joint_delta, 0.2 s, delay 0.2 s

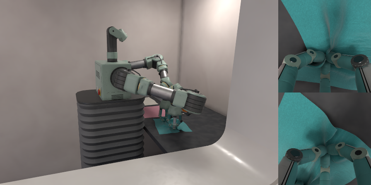R joints 74 49 -89 131 -140 108 49, 365 -201 892, 1 0 -100, -100 3 -1, 3, tips 0 -5 143, 10 7 143, -9 7 143. L joints 102 -5 -119 105 -104 68 25, 367 -80 893, 1 0 -100, 47 -88 1, 3, tips 0 10 143, 8 -3 142, -8 -3 143. Torso joints 389. Base. Camera -227 -1183 1396, 33 91 -24, 94 -34 1

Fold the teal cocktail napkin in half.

R519500509509516518500501t500514491i481488487m518488487 L519506514509516512492501t500486492i481509488m519510487 B500500500
